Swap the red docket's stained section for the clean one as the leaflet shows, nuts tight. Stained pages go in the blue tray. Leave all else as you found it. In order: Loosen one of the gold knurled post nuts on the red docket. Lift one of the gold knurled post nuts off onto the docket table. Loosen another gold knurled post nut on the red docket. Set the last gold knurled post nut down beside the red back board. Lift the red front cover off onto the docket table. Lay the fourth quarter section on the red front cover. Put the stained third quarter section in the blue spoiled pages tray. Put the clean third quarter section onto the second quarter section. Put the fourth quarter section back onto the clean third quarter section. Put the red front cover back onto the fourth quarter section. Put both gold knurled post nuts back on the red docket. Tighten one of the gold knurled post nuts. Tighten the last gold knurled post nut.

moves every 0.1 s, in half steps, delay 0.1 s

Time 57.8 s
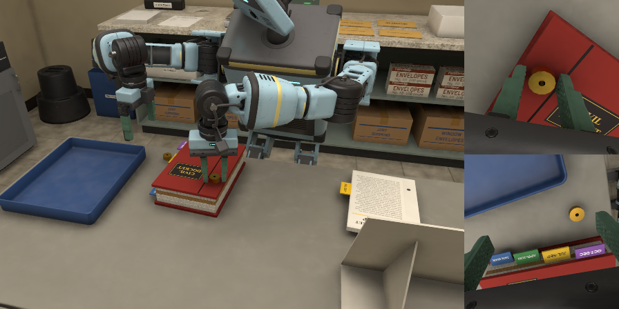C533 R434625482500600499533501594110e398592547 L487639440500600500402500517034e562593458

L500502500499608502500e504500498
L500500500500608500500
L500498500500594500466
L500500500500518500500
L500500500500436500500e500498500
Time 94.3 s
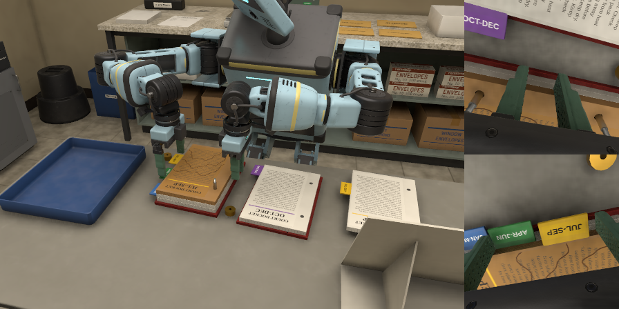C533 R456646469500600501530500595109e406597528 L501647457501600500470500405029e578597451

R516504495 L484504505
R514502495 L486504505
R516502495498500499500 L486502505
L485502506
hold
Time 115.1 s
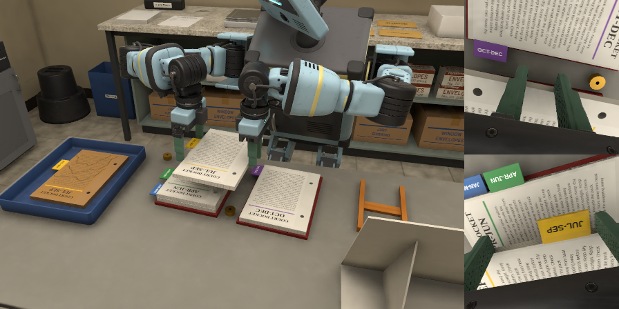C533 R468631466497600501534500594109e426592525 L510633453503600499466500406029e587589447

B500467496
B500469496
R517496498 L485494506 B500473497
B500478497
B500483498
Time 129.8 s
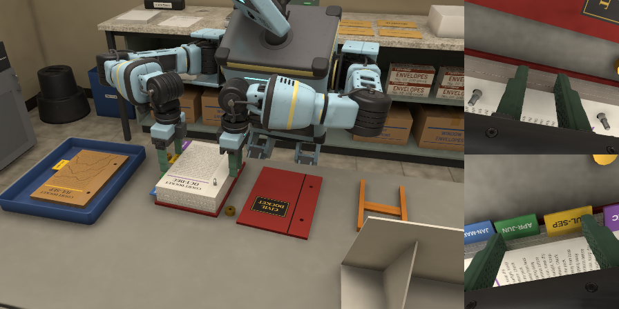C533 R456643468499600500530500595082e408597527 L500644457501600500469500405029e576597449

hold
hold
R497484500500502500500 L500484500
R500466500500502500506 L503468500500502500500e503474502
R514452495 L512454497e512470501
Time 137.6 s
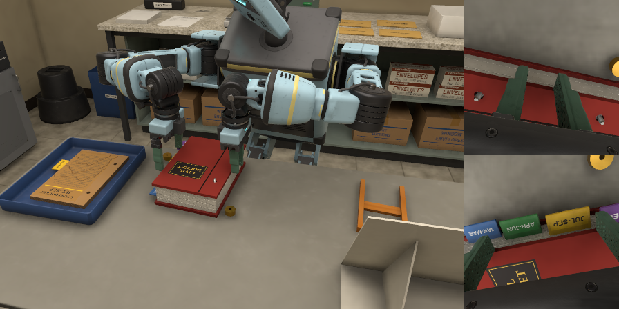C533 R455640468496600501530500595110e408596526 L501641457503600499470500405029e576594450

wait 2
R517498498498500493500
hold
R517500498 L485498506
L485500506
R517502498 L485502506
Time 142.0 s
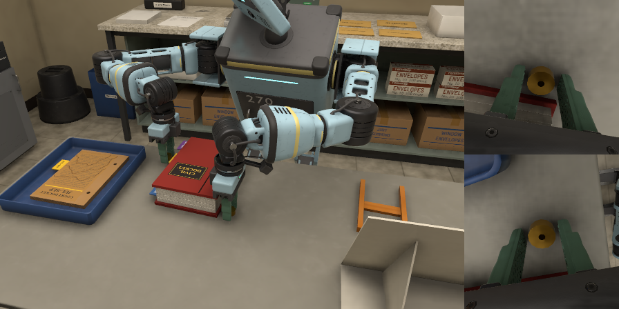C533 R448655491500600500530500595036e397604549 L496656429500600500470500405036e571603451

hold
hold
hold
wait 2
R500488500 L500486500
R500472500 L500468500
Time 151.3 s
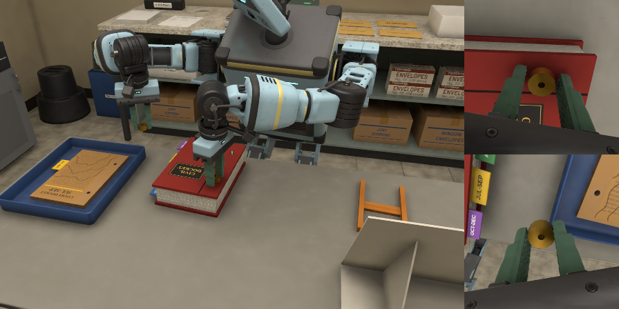C533 R435624482500600500403500477025e399593546 L487640441500600500471500404033e563594454

L500498500500390500500
L500500500502392501500e498498499
L500500500500392500500
L500500500501390498500e499494502
L499500502503392500500
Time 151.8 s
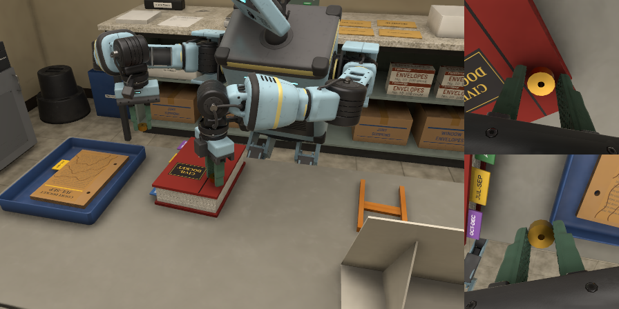C533 R435624482500600500403500477025e399593546 L487639440500600500559500419033e563593454

L500500500500392500500
L501500498500390500500e503492500
L500500500500390500500
L500500500500392500500
L500500500500392500500e500494500
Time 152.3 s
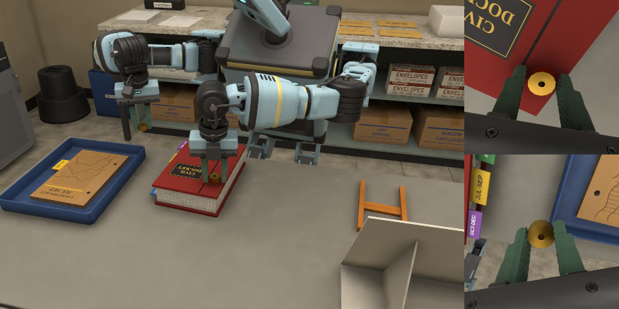C533 R435624482500600500403500477025e399593546 L487639440500600500600500510033e563591454

L500500500500392500500
Re501500498 L500500500502392501500e502490501
L500502500502392501500
L500498500500406500466
L500498500500482500500
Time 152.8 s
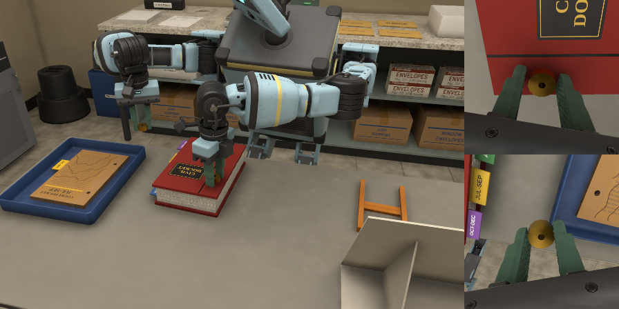C533 R435624482500600500403500477025e399593546 L487640440500600500543500590033e563590455

L500500500500564500500
L500500500500602500500e500504500
L500500500500610500500
L500500500499610502500
L500500500499610502500e504502498
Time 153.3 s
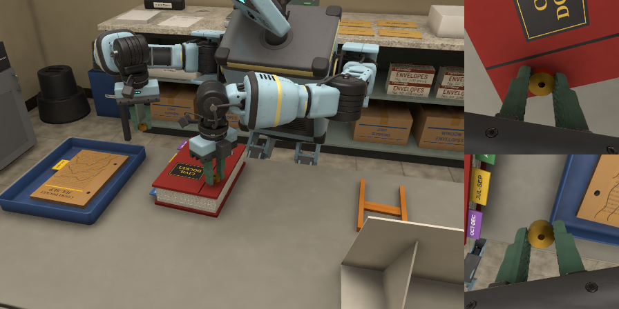C533 R435624482500600500403500477025e399593546 L487640441500600500579500561025e563591454

L500500500500608500500
L500500500500608500500
L500500500499610502500e501504498
L500500500499610502500
L500500500499608502500
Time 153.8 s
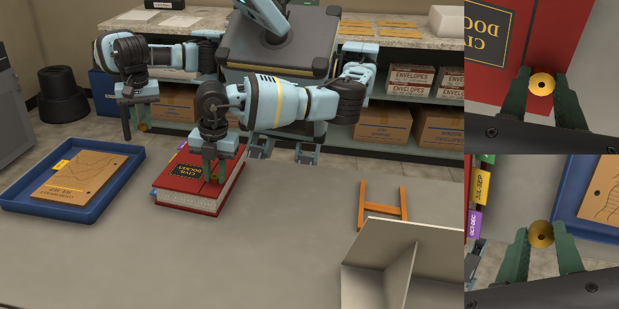C533 R435624482500600500403500477025e399593546 L487640441500600500589500454025e563592454

L500500500500608500500e500504500
L500500500500610500500
L500500500500610500500
L500500500500608500500e502498501
L500500500499608502500
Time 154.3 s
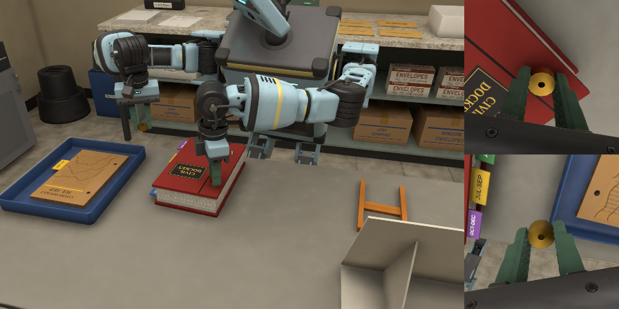C533 R435624482500600500403500477025e399593546 L487640441500600501505501400025e563593454

L500500500499610502500
L500500500500610500500
L500500500498610499500e499500502
L500500500499608502500
L500500500499608502500
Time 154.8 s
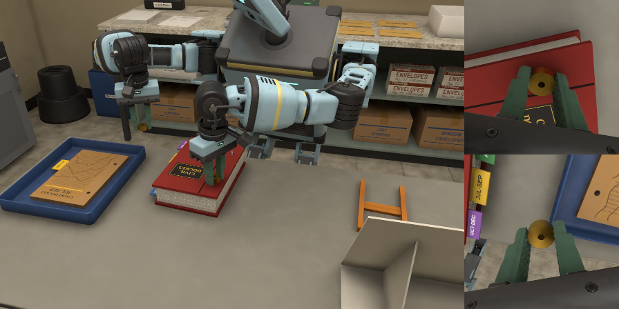C533 R435624482500600500403500477025e399593546 L487640441500600500417500444025e562595454

L500500500499610502500e498500499
L500500500499610502500
L500500500500608500500
L500500500500608500500e497500500
L500500500499610502500
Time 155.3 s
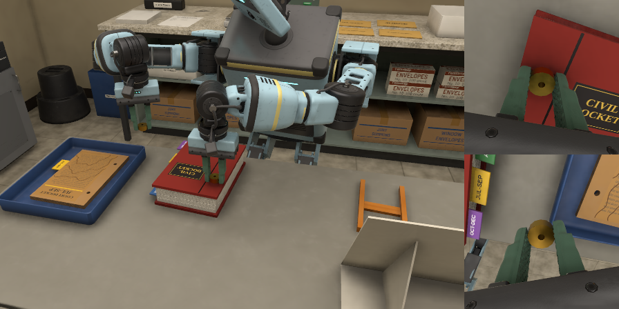C533 R435624482500600500403500477025e399593546 L487640441500600500406500533025e562595454

L500500500499610502500
L500500500500602500500e500502500
L500500500500562500500
L500500500500522500500
hold
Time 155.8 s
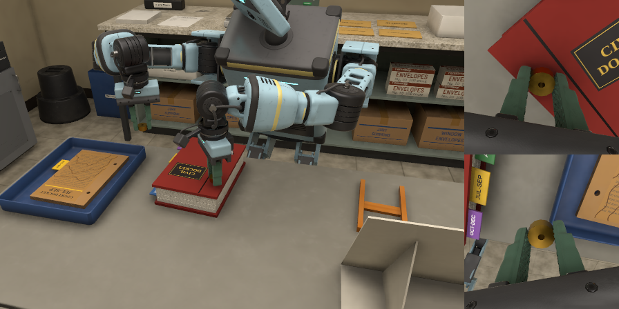C533 R435624482500600500403500477025e399593546 L487640441500600500467500595024e562596454

hold
L500500500500454500510
L500500500500408500509e500498500
L500500500500392500500
L500500500500392500500e497494500
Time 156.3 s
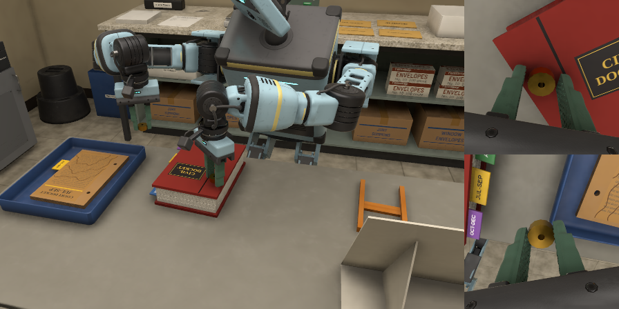C533 R435624482500600500403500477025e399593546 L487640441500600500438500579033e562596454

L500502500501390498500
L500500500500390500500
L500502500500392500500e503498500
L500498500502392501500
L500498500500390500500e504494501
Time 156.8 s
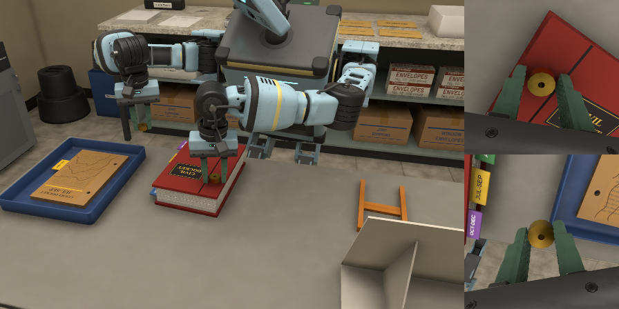C533 R435624482500600500403500477025e399593546 L487640441500600500401500487033e562595454

L500500500501390498500
L500500500501392498500
L500500500500392500500e503498500
L500500500500392500500
L502500501500390500500e503492500
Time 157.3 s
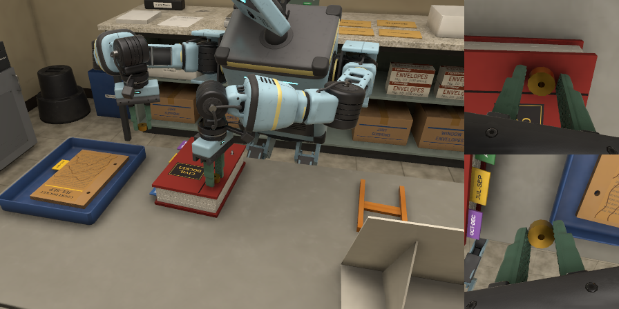C533 R435624482500600500403500477025e399593546 L487640440500600500460500408033e563594454

L500500500500390500500
L500500500502392501500
L500500500502392501500e503494500
L500500500501390498500
L500498500501390498500
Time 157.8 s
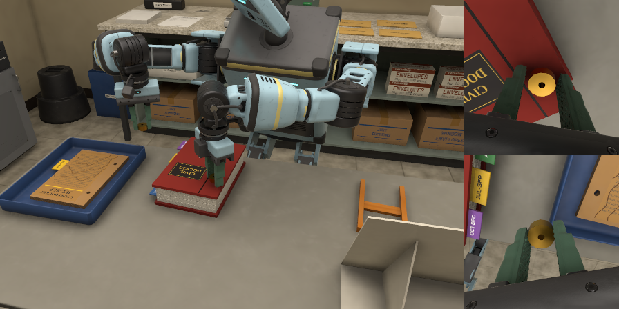C533 R435624482500600500403500477025e399593546 L487640440499600500567500426033e563593454

L500500500500392500500e500496500
L500500500500392500500
L500500500500392500500
L500502500500390500500e503492500
L500500500500390500500
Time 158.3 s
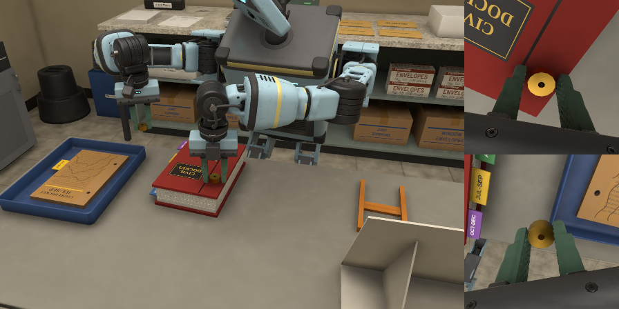C533 R435624482500600500403500477025e399593546 L487640441500600500600500509033e563592454

L500498500502392501500
L500500500502392501500e503494500
L500500500500392500500
L500500500500406500466
L500502500500482500500
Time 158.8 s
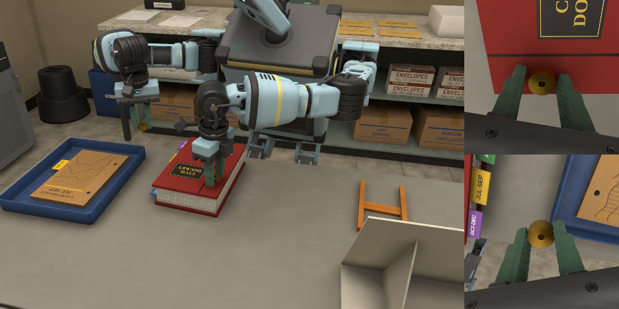C533 R435624482500600500403500477025e399593546 L487639440499600500543500590033e563590455

Re501500498 L500500500500564500500e500498500
L500500500500602500500
L500500500500610500500
L500500500500610500500
L500500500499610502500e501500498
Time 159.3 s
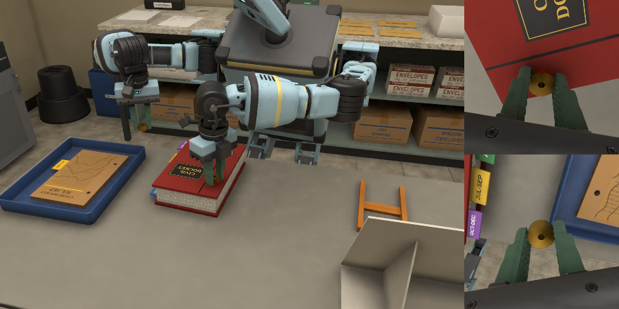C533 R435624482500600500403500477025e399593546 L487640441500600500585500552024e563592454

L500500500499608502500
L500500500499608502500
L500500500499610502500
L500500500499610502500e498502499
L500500500499608502500
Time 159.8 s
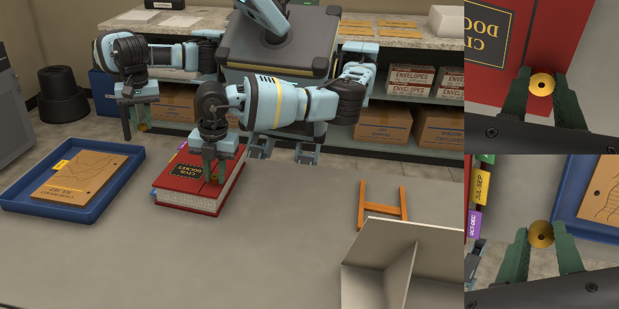C533 R435624482500600500403500477025e399593546 L487640441500600501593500463024e563593454

L500500500499608502500
L500500500499610502500e501504498
L500500500500610503500
L500500500500608503500e504502498
L500500500500608503500
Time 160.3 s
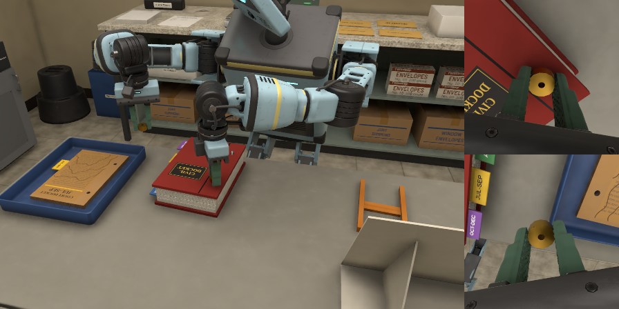C533 R435624482500600500403500477025e399593546 L487640441500600500516500401024e562594454

L500500500499610502500
L500500500499610502500e501502498
L500500500499610502500
L500500500499608502500
L500500500499608502500e501502498
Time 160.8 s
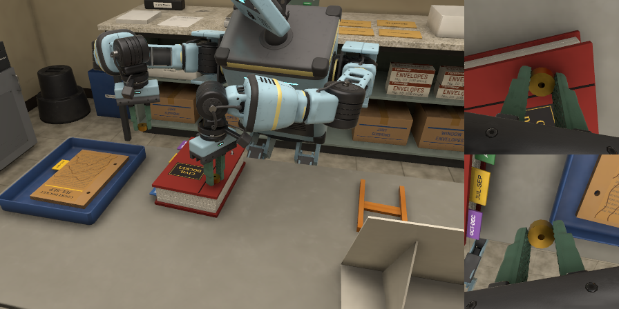C533 R435624482500600500403500477025e399593546 L487640440500600500423500436024e562595454

L500500500499610502500
L500500500499610502500e501502498
L500500500500608503500
L500500500500608503500e501496498
L500500500500610500500
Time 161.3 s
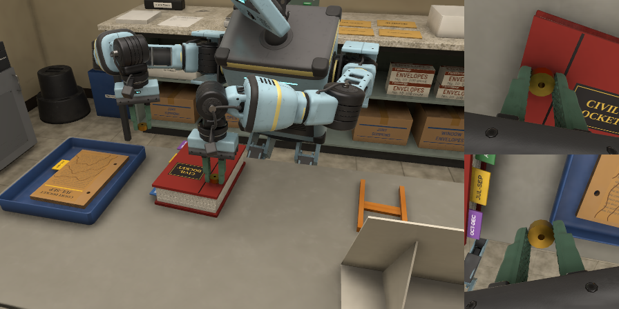C533 R435624482500600500403500477025e399593546 L487640440500600500406500533024e562595454

L500500500500610500500
L500500500500602503500
L500500500502562501500
L500500500500522500500
hold
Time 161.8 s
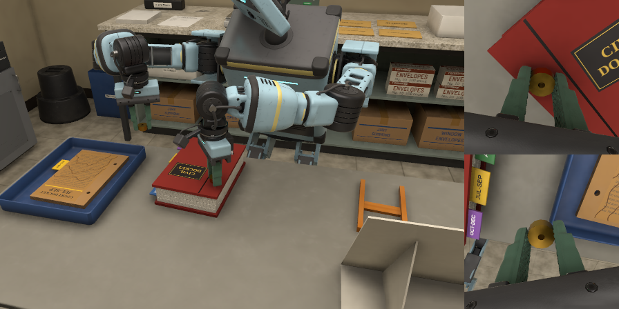C533 R435624482500600500403500477025e399593546 L487640440500600500466500594024e562596454

hold
L500500500500454500510e500494500
L500500500500408500500
L500500500500392500500
L500500500500390500500e504494501
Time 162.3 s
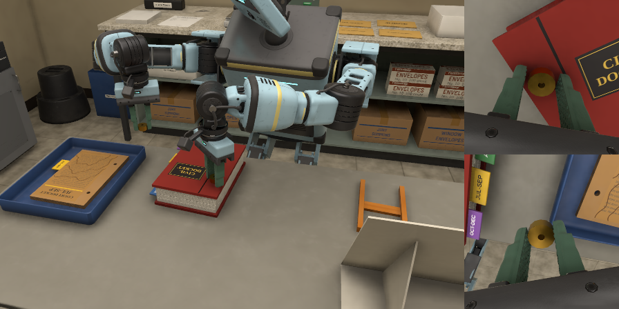C533 R435624482500600500403500477025e399593546 L487640440500600500431500572034e562596454

L500500500502390501500
L500500500500392500500
L500502500501392498500
L500500500500390500500e500494500
L500500500500390500500
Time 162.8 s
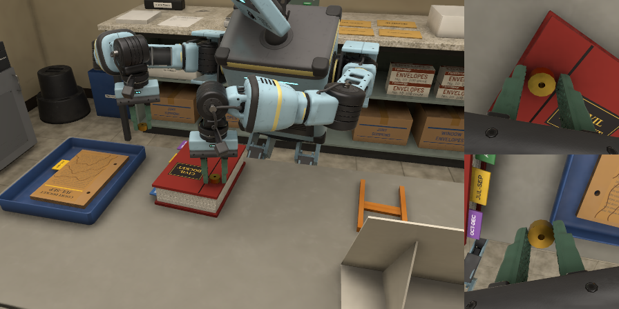C533 R435624482500600500403500477025e399593546 L487640440500600500401500487034e562596454

L500498500500392500500
L500500500502392501500e498498499
L500500500500390500500
L502500501501390498500e502492501
L499500502503392500500
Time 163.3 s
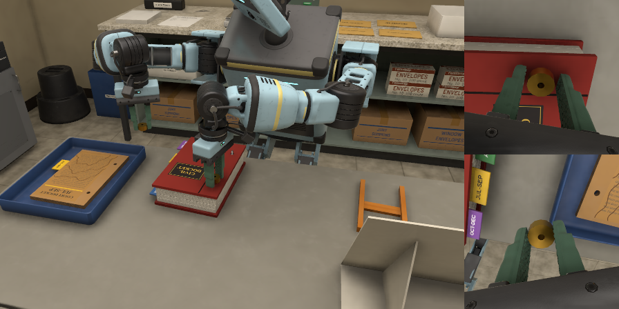C533 R435624482500600500403500477025e399593546 L487640440500600500461500408034e563594454

L500498500500392500500
L500500500500392500500e503498500
L500500500500390500500
L500500500500390500500e500496500
L500500500502392501500
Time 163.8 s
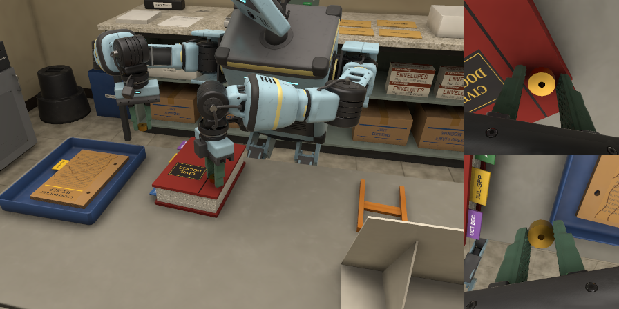C533 R435624482500600500403500477025e399593546 L487640441500600500559500419034e563593454

L500500500502392501500e503494500
L500500500501392498500
L500500500501390498500e496492502
L500502500500390500500
L500498500500392500500
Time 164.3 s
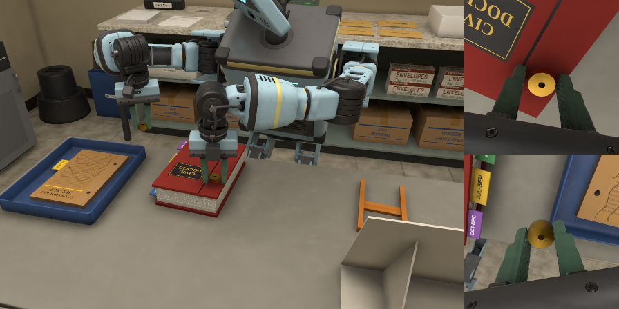C533 R435624482500600500403500477025e399593546 L487640441500600500598500520034e563592454

L500498500500392500500e501492498
L500500500500390500500
L500500500500390500500e503492502
L500502500502406501466
L500500500500484500500
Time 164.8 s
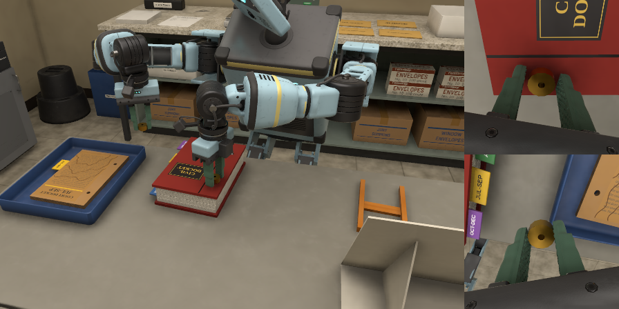C533 R435624482500600500403500477025e399593546 L487640440500600500535500594034e563590455

L500500500500566500500
L500500500500602500500e501502498
L500500500500608500500
L500500500500610500500
L500500500499610502500e504504498
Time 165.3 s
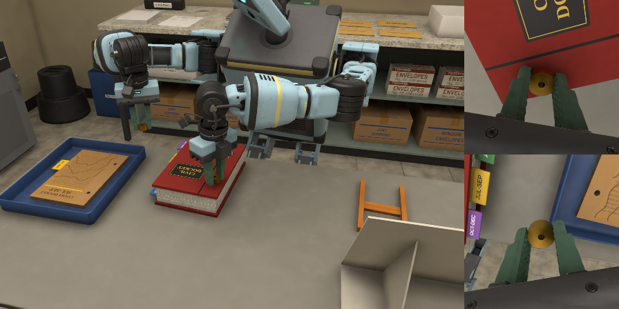C533 R435624482500600500403500477025e399593546 L487640441500600500585500553024e563592454

L500500500499608502500
L500500500499608502500
L500500500499610502500e501504498
L500500500499610502500
L500500500499608502500
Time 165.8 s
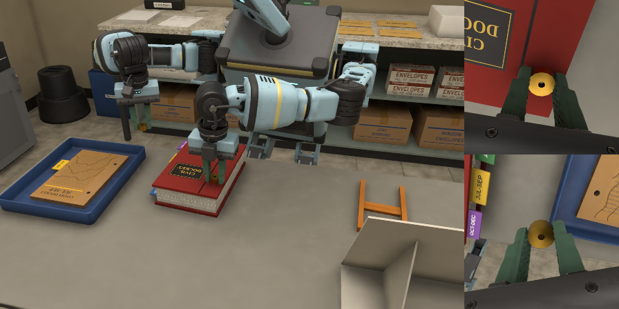C533 R435624482500600500403500477025e399593546 L487640441500600500589500454024e563593454

L500500500499608502500e501502498
L500500500499610502500
L500500500500610503500
L500500500500610503500e504502498
L500500500500608500500
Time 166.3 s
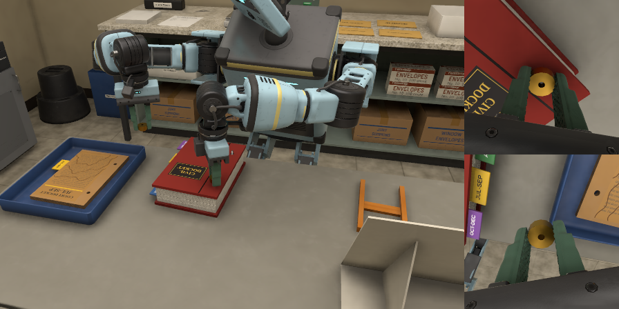C533 R435624482500600500403500477025e399593546 L487640441500600500505500400024e563594454

L500500500500608500500
L500500500500610500500e500504500
L500500500500610500500
L500500500499608502500e498500499
L500500500499608502500
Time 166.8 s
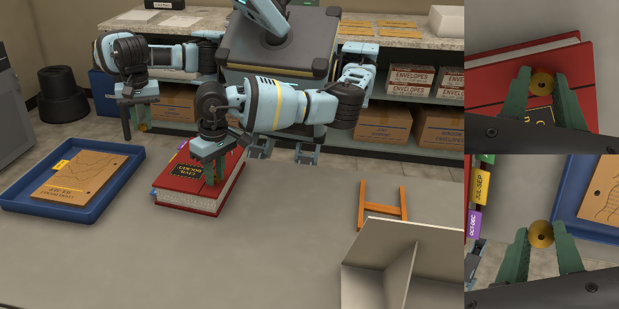C533 R435624482500600500403500477025e399593546 L487640441500600500417500444024e562595454

L500500500499610502500
L500500500499610502500e501502498
L500500500499608502500
L500500500499608502500e501500498
L500500500500610503500
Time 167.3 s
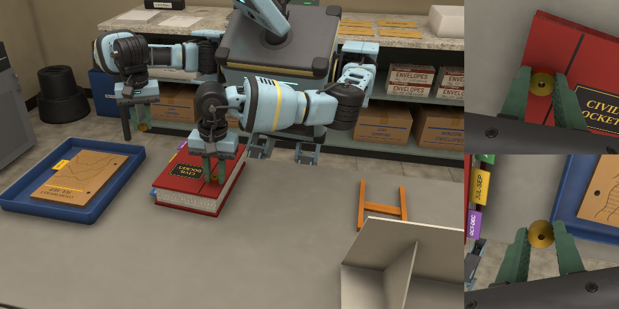C533 R435624482500600500403500477025e399593546 L487640441501600500410501543024e562595454

L500500500500610503500
L500500500499602502500e501498498
L500500500500562500500
L500500500502522501500
hold
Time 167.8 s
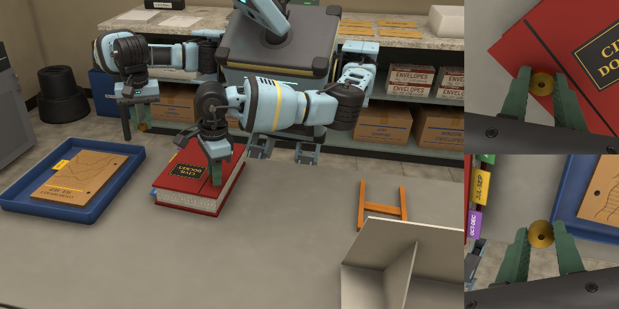C533 R435624482500600500403500477025e399593546 L487640441500600500466500594024e562595454

hold
L500500500502454501510
L500500500502410501500
L500500500500396500500e500496500
L500500500500394500500
